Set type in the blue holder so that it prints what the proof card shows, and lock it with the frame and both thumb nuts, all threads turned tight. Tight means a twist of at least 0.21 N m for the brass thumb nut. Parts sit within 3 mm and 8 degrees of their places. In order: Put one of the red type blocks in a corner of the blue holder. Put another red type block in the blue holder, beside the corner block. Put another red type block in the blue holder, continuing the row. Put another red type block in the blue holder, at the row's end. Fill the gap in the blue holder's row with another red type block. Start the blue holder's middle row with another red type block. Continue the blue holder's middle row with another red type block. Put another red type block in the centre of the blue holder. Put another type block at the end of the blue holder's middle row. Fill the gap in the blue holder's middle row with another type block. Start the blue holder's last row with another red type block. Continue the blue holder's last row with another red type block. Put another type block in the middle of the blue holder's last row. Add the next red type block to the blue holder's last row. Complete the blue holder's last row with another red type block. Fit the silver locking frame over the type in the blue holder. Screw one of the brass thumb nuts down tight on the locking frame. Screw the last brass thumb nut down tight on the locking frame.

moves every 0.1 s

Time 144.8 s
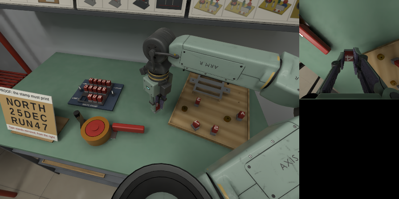C550 R500607336500600499575500566021e576548288 E512549

R436501521501485500500e460500561
R436500521501485500500
R437500521501485501500
R436501522500485501500
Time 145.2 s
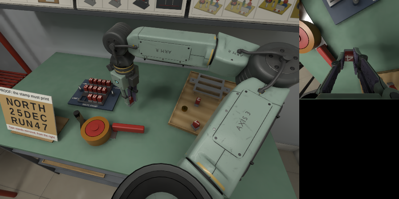C550 R473607345501600499558500581021e557548313 E512549

R438501521501485501500
R437501521501485501500
R436501522501484501500
R438501522501485501500
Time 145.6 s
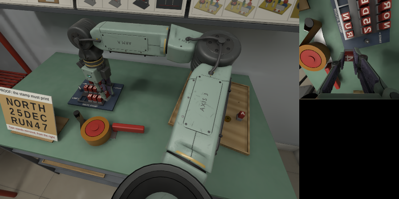C550 R450608352501600499542501591021e533549328 E512549

R441501520501486501500
R449502518501488501500
R460502515501490501500
R472503511501493500500
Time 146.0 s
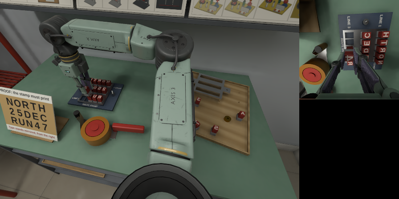C550 R424608360500600499521501598021e511552335 E512549

R487502506
R496501503501499501500
hold
hold
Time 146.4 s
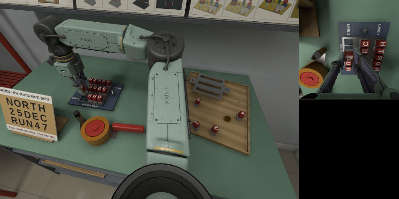C550 R421609362500600500518500598021e507552335 E512549

R501511500
R500520500
R500521500
R500515500
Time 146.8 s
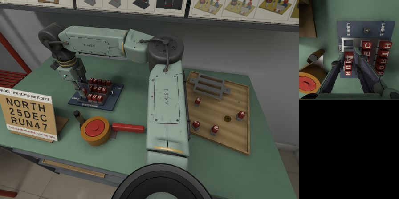C550 R421615362500600500518500598021e507555336 E512549

R500509499
R500506499500501500500
R500506499
R500507499
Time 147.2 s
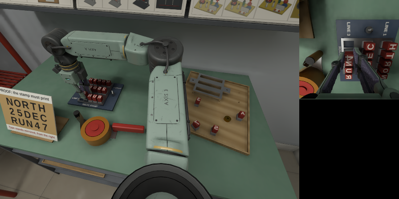C550 R421618362500600500519500598021e508557337 E512549

R500507500
R500508500
hold
hold
